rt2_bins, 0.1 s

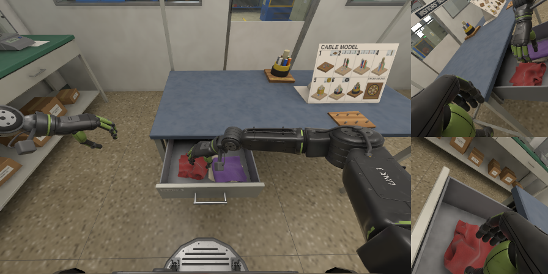R 449 24 754, 1 5 -100, 30 95 5, 50, tips 15 15 125, 21 80 125, 4 81 125, -13 81 122, -27 83 109. L 444 349 919, 15 -18 -97, -63 74 -23, 41, tips 15 -19 124, 21 -75 125, 4 -75 125, -13 -75 122, -28 -78 110. Base. Head 0 48. Camera 101 2 1318, 67 0 -74, 0 -100 0

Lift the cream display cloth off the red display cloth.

0 128 129 122 128 128 128 118 128 128 128 128 129 128 128 128 128 128 128 128 128 128 128 128 128 128 128 128 128 145 128 128 128 128 128 128 128 128 128 128 128 128 128 128 128 128 128 128 128 128
